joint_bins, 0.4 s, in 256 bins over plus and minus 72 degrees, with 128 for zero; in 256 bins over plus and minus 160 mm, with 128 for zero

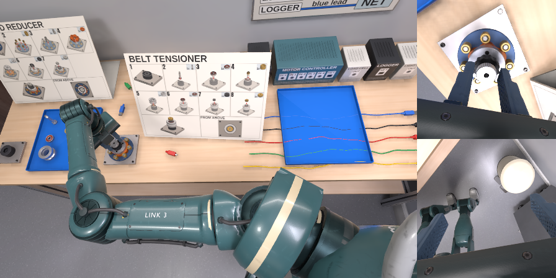R joints -17 125 17 112 -59 75 -152, 388 -354 256, 0 0 -100, 0 -100 0, 110. L joints 100 126 -106 69 -93 81 -156, 39 746 69, 0 0 -100, 98 -18 0, 32. Torso joints 435. Base. Camera -14 255 790, 28 28 -92, 52 -85 -10

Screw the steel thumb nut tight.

128 128 128 128 128 128 128 255 129 128 129 128 127 129 206 73 126 128 128 128
